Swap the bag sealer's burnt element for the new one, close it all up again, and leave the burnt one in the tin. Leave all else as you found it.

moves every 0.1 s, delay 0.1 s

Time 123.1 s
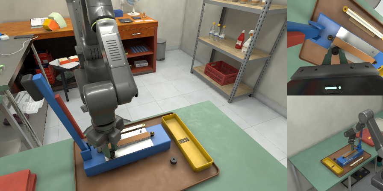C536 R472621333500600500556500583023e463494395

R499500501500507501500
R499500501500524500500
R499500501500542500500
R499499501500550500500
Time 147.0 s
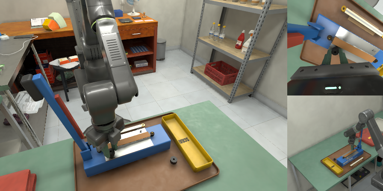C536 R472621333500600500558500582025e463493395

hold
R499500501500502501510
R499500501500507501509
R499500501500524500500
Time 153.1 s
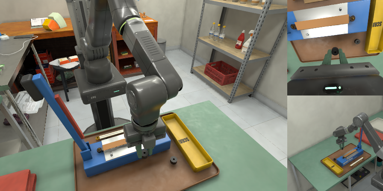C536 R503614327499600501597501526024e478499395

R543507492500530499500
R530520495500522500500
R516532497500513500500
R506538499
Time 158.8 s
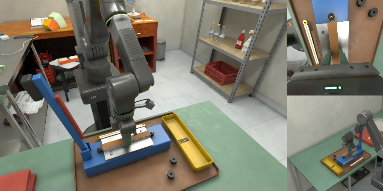C536 R484622346500600500535500406025e470490402

R502485478
R505494466
R506499456
R506500453
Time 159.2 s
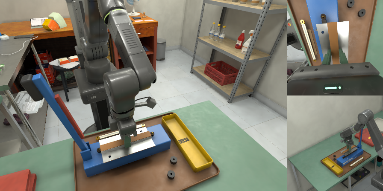C536 R485616337500600500535500406025e469491400

R505502457
R504507465
R503519478
R501532490
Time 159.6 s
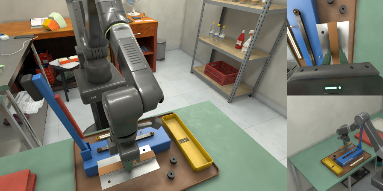C536 R487617318500600501535501406025e471501389

R500540498
R500540501
R500531501
R500520501
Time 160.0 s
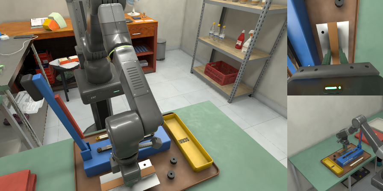C536 R488634316500600500535500406025e474511381

R499509501
hold
hold
R500499501
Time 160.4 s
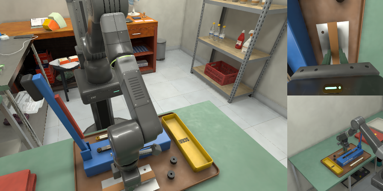C536 R488639316500600500535500406025e475514379

hold
hold
hold
R501499501
hold
R500499501
hold
hold
R499499501500500500514
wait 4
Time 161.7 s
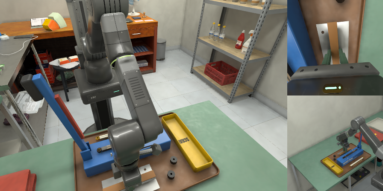C536 R488639316500600500535500406025e475514379

hold
R500500501
hold
hold
hold
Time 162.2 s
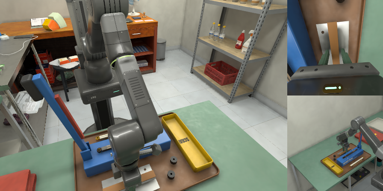C536 R488639316500600500535500406039e475514379

R500488501
R500475501
R499462502
R499456504
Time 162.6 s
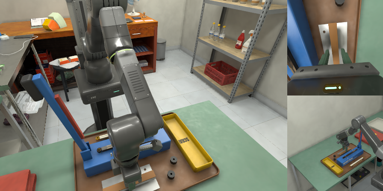C536 R488633316500600500535500406039e474511381

R498458514
R497465526
R495476538
R494485546
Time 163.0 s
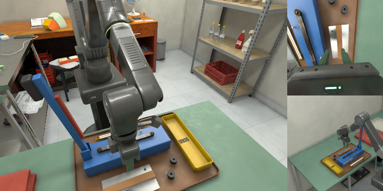C536 R487616324500600500535500406039e470499391

R494491548
R494493544
R495499533
R497504521
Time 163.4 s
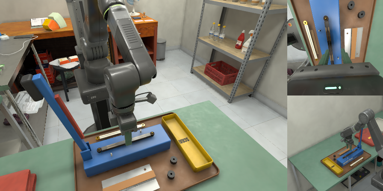C536 R485612343500600500535500406039e468488404

R498504510
hold
hold
hold
hold
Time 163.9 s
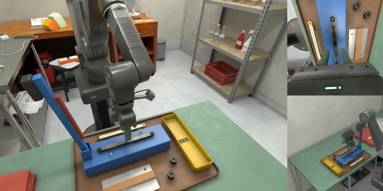C536 R484614347500600500535500406039e467487407

R500507500500500500490
R500514500
R500518501
R499519502
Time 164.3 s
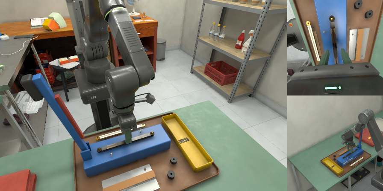C536 R484618346500600500535500406037e468488405

R499516501
R499511501
R499505501
hold
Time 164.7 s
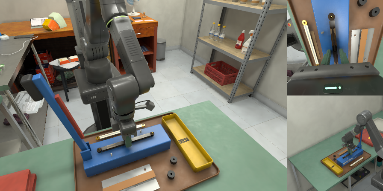C536 R484624346500600500535500406029e471492401

hold
R500499500500500500482
hold
hold
hold
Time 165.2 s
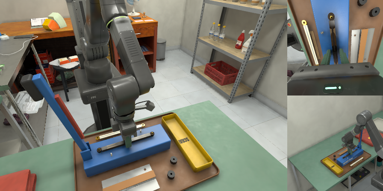C536 R484624346500600500535500406018e471492401

hold
hold
R500500501500500500496
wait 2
R499492501
R500485501499499500500
R506482503499494500500
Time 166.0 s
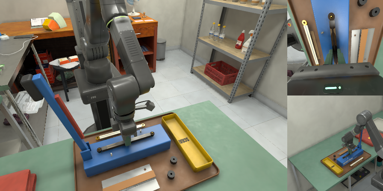C536 R484623346500600501535501406014e470491401

R515485505500488500500
R528491507500478500500
R539496510500469500500
R546499512500463500500
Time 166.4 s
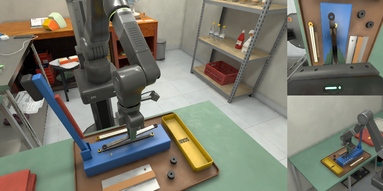C536 R491618348500600500552500415014e472489406

R548499513500461500500
R549499513500460499500
R549499513501460499500
R549500513501461500500
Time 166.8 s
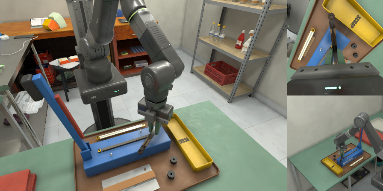C536 R512617353500600500590500457014e482491410

R549500513500461500500
R545500512500463499500
R539501511500468499500
R526506507500478499500
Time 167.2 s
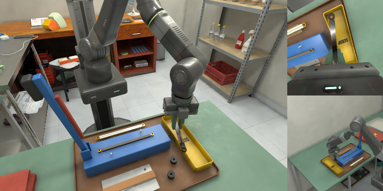C536 R533618358499600500599501514014e492496413

R512511504500489500500
R503508501500496499500
hold
R499499500
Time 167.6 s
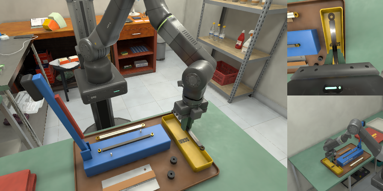C536 R541621360500600500594500535014e498500413

hold
hold
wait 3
R498499500
hold
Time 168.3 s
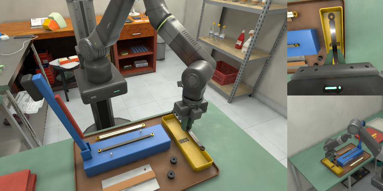C536 R541621360500600500594500535014e497500413

R498498500
hold
hold
R498511500
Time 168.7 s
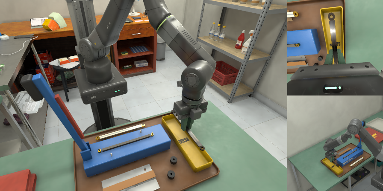C536 R541621360500600500594500535014e497500413

R497524500
R497533500500501500500
R498536501
R498530501
